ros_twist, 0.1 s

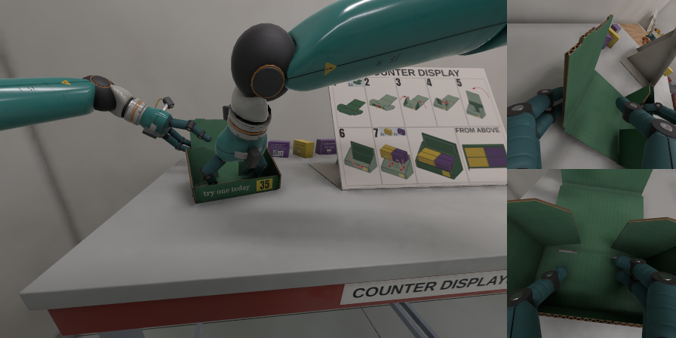R 530 98 22, 54 31 -78, 59 -80 9, 66, tips 0 -42 145, 12 41 146, -12 42 147. L 649 217 74, 40 -75 -52, -59 -65 48, 65, tips 0 42 145, 12 -41 147, -12 -38 146. Base. Head 7 19. Camera 194 11 159, 94 11 -32, 12 -99 0

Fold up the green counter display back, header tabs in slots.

right_twist: {linear: {x: 0.000, y: 0.000, z: 0.000}, angular: {x: 0.00, y: 0.00, z: 0.00}}
right_gripper: {position: 0.075}
right_thumb: {thumb_x: 0.000, thumb_y: 0.000, thumb_z: 0.000}
right_index: {index_x: 0.000, index_y: 0.000, index_z: 0.000}
right_middle: {middle_x: 0.000, middle_y: 0.000, middle_z: 0.000}
left_twist: {linear: {x: -0.004, y: -0.026, z: -0.053}, angular: {x: -0.28, y: 0.45, z: 0.67}}
left_gripper: {position: 0.062}
left_thumb: {thumb_x: 0.000, thumb_y: 0.000, thumb_z: 0.000}
left_index: {index_x: 0.000, index_y: 0.000, index_z: 0.000}
left_middle: {middle_x: 0.000, middle_y: 0.000, middle_z: 0.000}
cmd_vel: {linear: {x: 0.000, y: 0.000}, angular: {z: 0.00}}
head: {pan: 0.00, tilt: 0.00}
